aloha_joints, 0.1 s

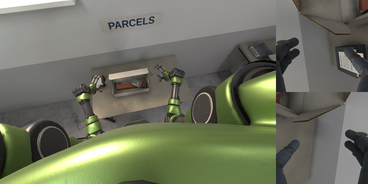R joints 24 -5 100 18 -80 -51, 549 -285 1027, 79 40 -46, 41 21 89, 87, tips 0 -53 145, 12 52 147, -12 52 147. L joints 15 -7 102 16 -78 -44, 553 231 1027, 79 -42 -46, -41 21 -89, 87, tips 0 53 145, 12 -52 147, -12 -52 147. Torso joints 834. Base. Head -12 69. Camera 87 -11 1814, 35 -7 -93, -20 -98 0
[0.266, -0.121, 1.779, 0.275, -1.368, -0.766, 0.69, 0.000, 0.053, 0.145, 0.012, -0.052, 0.147, -0.012, -0.052, 0.147, 0.412, -0.089, 1.749, 0.308, -1.404, -0.895, 0.69, 0.000, -0.053, 0.145, 0.012, 0.052, 0.147, -0.012, 0.052, 0.147, 0.834, 0.000, 0.000, 0.000, -0.201, 1.200]

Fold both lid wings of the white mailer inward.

[0.249, -0.112, 1.772, 0.272, -1.368, -0.758, 0.70, 0.000, 0.053, 0.146, 0.012, -0.051, 0.147, -0.012, -0.051, 0.147, 0.391, -0.084, 1.744, 0.309, -1.406, -0.899, 0.70, 0.000, -0.053, 0.145, 0.012, 0.052, 0.147, -0.012, 0.052, 0.147, 0.834, 0.000, 0.000, 0.000, -0.202, 1.199]
